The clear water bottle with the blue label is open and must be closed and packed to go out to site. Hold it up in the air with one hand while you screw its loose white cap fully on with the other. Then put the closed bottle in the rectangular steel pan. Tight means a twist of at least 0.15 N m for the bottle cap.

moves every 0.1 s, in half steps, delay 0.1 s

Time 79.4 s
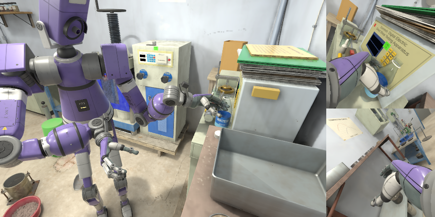C529 R471605351593523472471500404077t515500625i521593626m504593625r488594622e371593351 L563581396573534441437500422070t515496625i521410625m504411625r488410622e475618445

L503502498
hold
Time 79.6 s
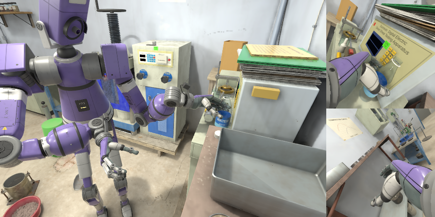C529 R471605351593523472471500404077t515500625i521593626m504593625r488594622e371593351 L564582395573534441437500422070t515496625i521410625m504411625r488410622e475618445

hold
Lt500498500i500504500m500503500r500503500
Lt500497500i500506500m500505500r500505500
Lt500497500i500506500m500505500r500505500
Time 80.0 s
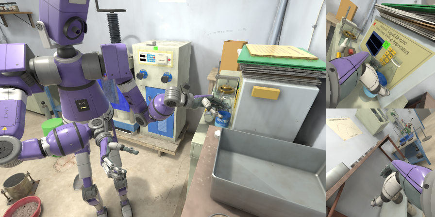C529 R471605351593523472471500404077t515500625i521593626m504593625r488594622e371593351 L564582395573534441437500422068t515495625i521412625m504412625r488411622e475618444

Lt500497500i500506500m500505500r500505500
Lt500497500i500505500m500505500r500505500
